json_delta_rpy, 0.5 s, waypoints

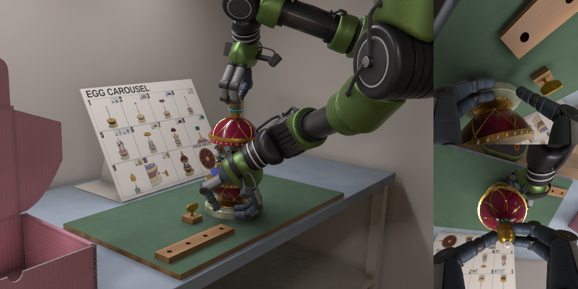R 519 30 257, 11 11 -99, -29 95 8, 19, tips 0 -19 129, 12 18 130, -12 16 130. L 485 91 32, 39 -8 -92, 69 68 23, 30, tips 0 24 130, 12 -23 130, -12 -23 130. Base. Camera -169 923 422, 62 -75 -22, -77 -64 3

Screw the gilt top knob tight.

{"right": {"position": {"x": -1.1, "y": 0.2, "z": -0.5}, "rotation": {"roll": 0.5, "pitch": 0.3, "yaw": 23.3}, "grip": 0.18, "thumb": {"thumb_x": 0.0, "thumb_y": -2.3, "thumb_z": 0.3}, "index": {"index_x": 0.0, "index_y": 2.0, "index_z": 0.1}, "middle": {"middle_x": 0.0, "middle_y": 2.2, "middle_z": 0.0}}, "left": {"position": {"x": -1.9, "y": 0.8, "z": -7.6}, "rotation": {"roll": 0.9, "pitch": 0.0, "yaw": 0.0}, "grip": 0.31, "thumb": {"thumb_x": 0.0, "thumb_y": -0.1, "thumb_z": 0.1}, "index": {"index_x": 0.0, "index_y": -0.1, "index_z": -0.1}, "middle": {"middle_x": 0.0, "middle_y": -19.1, "middle_z": 8.0}}, "base": {"forward": -0.1, "left": 0.0, "turn_left": 0.0}}
